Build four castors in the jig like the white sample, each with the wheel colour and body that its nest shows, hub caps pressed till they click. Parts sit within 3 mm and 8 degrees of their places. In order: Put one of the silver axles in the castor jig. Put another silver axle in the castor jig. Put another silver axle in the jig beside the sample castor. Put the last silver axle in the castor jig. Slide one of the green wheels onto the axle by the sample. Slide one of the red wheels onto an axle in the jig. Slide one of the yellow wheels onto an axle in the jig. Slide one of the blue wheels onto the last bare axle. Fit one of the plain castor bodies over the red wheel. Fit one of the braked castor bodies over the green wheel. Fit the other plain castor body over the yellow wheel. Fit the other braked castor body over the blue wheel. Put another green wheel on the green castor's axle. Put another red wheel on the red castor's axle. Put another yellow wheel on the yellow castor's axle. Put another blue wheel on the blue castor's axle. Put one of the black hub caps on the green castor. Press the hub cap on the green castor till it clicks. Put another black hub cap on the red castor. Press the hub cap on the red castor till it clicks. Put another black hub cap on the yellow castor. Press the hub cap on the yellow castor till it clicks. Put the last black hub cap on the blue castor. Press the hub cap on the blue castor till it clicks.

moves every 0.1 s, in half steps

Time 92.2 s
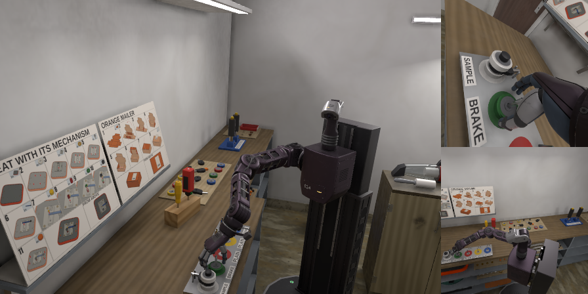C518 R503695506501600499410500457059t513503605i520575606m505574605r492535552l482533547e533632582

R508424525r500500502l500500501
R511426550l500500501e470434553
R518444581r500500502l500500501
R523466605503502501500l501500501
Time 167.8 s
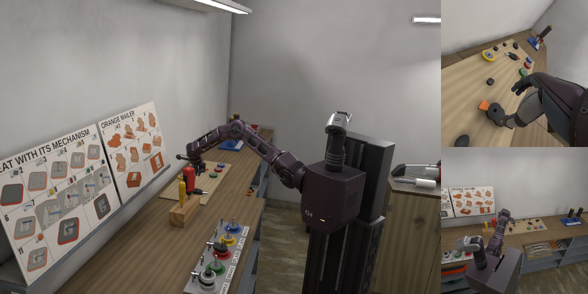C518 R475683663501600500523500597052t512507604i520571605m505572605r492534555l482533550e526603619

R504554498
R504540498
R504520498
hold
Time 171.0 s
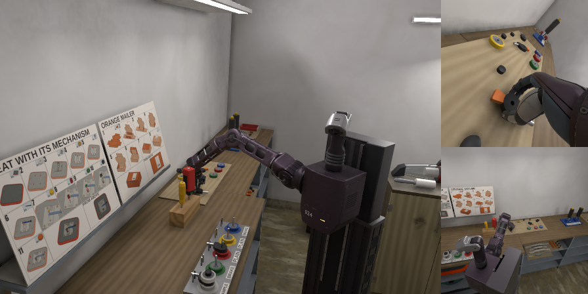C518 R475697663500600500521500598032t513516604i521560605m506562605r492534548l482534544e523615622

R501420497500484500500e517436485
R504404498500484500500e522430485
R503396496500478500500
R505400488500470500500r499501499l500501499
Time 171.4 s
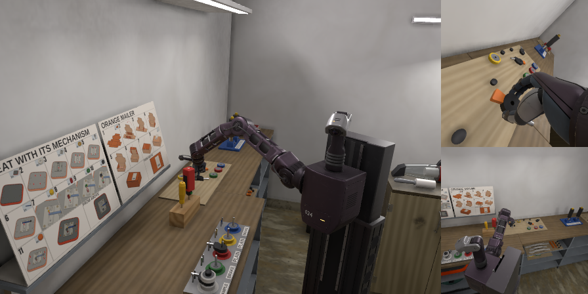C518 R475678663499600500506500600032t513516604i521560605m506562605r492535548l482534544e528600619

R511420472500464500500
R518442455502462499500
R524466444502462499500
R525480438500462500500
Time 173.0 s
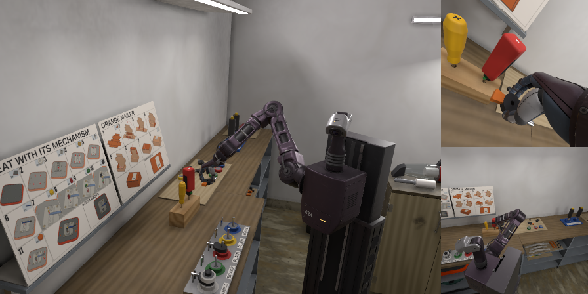C518 R491668620500600500413500550032t513516604i521560605m506562605r491536547l482535543e563585630

R515502450500460500500e525526528
R515500453500460500500e518518518
R513502454500462500500
R513502454499462498500
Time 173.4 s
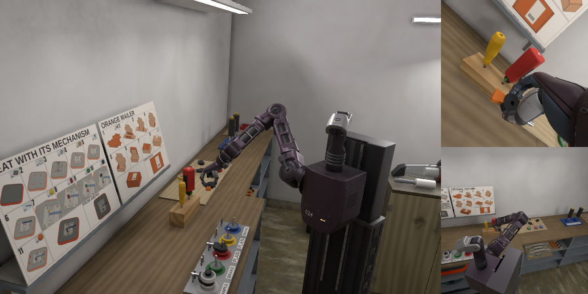C518 R493668612500600501404499527032t513516604i521560605m506562605r491536547l482535543e567588634

R513502454499462498500
R511500454500462500500e505508506
R511500454500462500500e504518513
R511502454498462501500
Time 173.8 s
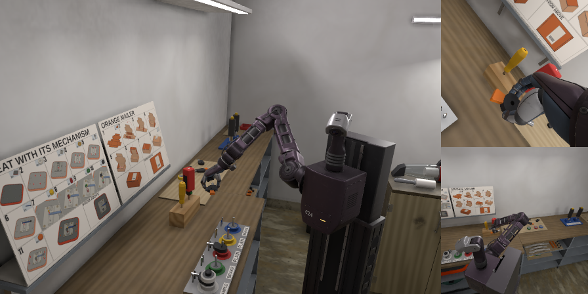C518 R496668602500600500400500496032t513516604i521560605m506562605r491536547l482535543e568590635

R511502454498462501500
R510502453500460500500
R509502455501460497500e487492491
R508502454499460498500e487506502
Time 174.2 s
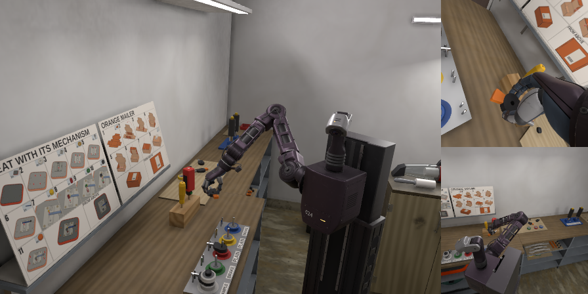C518 R498669593500600500405501468032t513516604i521560605m506562605r491536547l482535543e566589634

R509502451500460500500e484508504
R509502446500462500500
R513502431500464500500
R514504415500464500500
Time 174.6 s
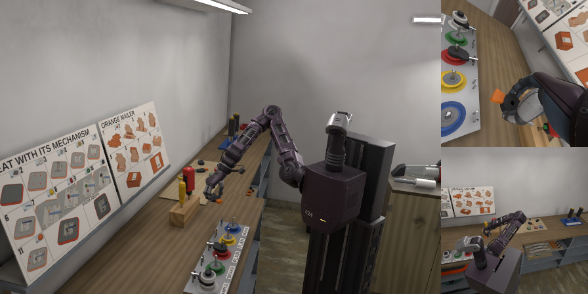C518 R500669580500600500417500444032t513516604i521560605m506562605r491536547l482535543e562590634

R513504400500464500500
R513506391500464500500
R512506385498462501500
R510506386497460499500
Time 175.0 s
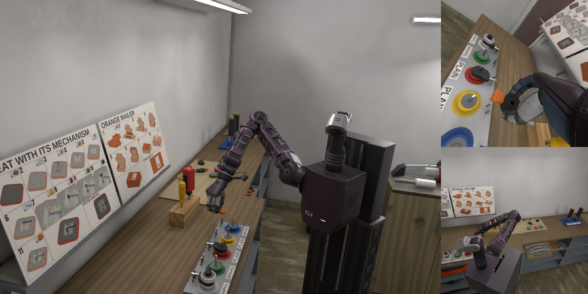C518 R503670558500600500435500424032t513516604i521560605m506562605r491536547l482535543e546597632

R507504387500460500500e401558466
R505504388500462500500e403556452
R502504396498470501500
R501504408498476501500
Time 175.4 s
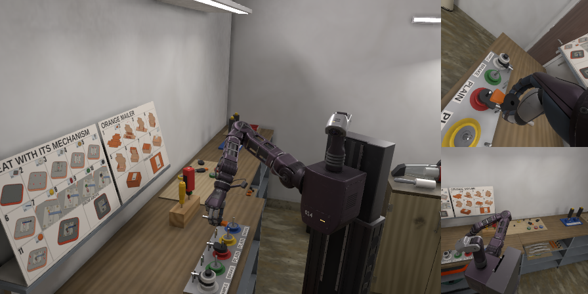C518 R504671537500600501455501411032t513516604i521560605m506562605r491536547l482535543e527607622

R501502412498480501500
R501502403498486501500
R501504399
R501506408499500498500m499489497r500501500
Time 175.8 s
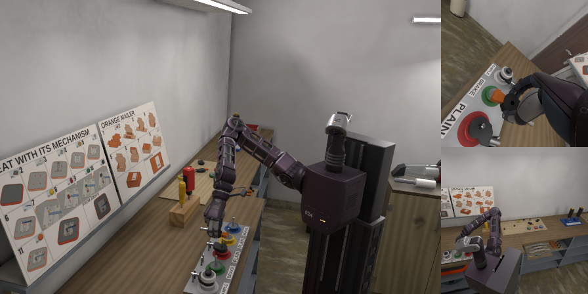C518 R504672518500600501463501407032t513516604i521560605m506562605r491536547l482535543e517599602

R502504423499504498500
R502502441498508501500
R502500459498508501500
R503500479
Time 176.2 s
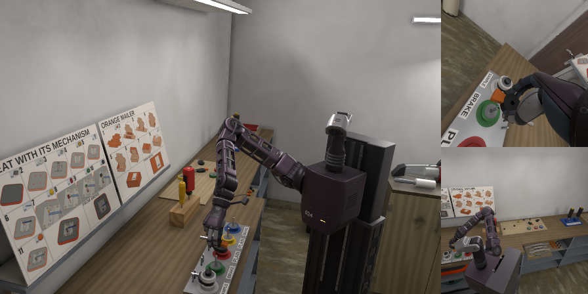C518 R504673507501600500458501409032t513516604i520560605m505562605r491536547l482535543e514596587

hold
hold
hold
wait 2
R500500500
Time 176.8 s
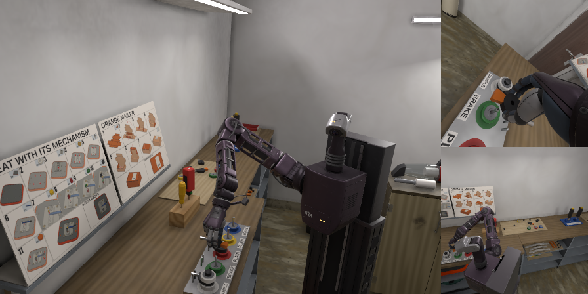C518 R504673507501600500458500409032t513516604i520560605m505562605r491536547l482535543e514596586

hold
hold
R503498501
hold
hold
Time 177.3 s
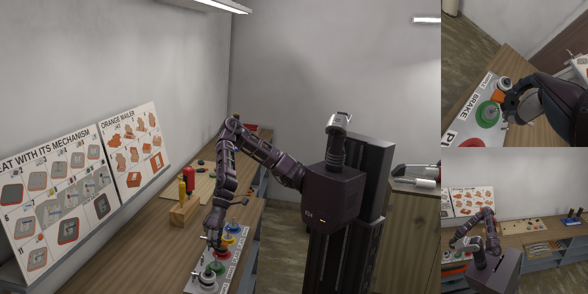C518 R504673507501600500458500409032t513516604i520560605m505562605r491536547l482535543e514596587

hold
Ri498488497
hold
hold
R504508498
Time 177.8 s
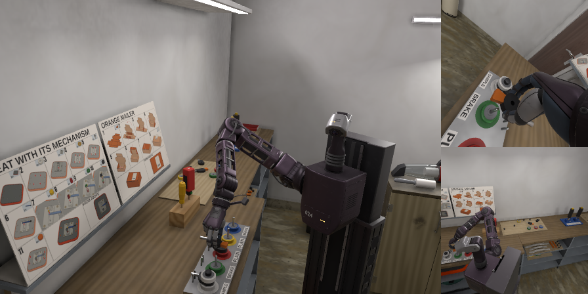C518 R504673507500600500458500409032t513516604i520560605m505562605r491536547l482535543e514596587

R505520497
R504528498
R502530499
R502530499
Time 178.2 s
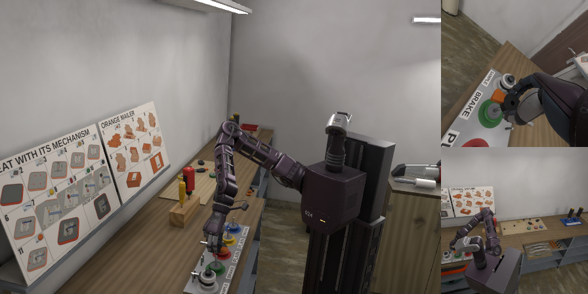C518 R504679507501600500458500409032t513516604i520560605m505562605r491536547l482535543e512599586

R502526499
R502520499
R503516501
R503514501
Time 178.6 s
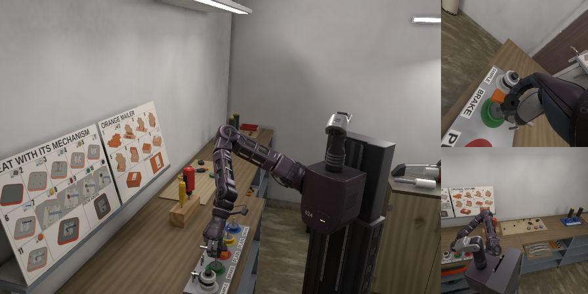C518 R504683507501600500458500409032t513516604i520560605m505562605r491536547l482535543e510603585

R502512499
R502508499
R502504499
R502502499
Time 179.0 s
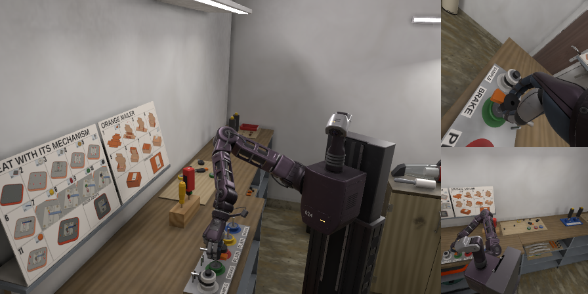C518 R504685507501600500458500409032t513516604i520560605m505562605r491536547l482535543e509605585

hold
hold
hold
R502512499t501522494
R502524499
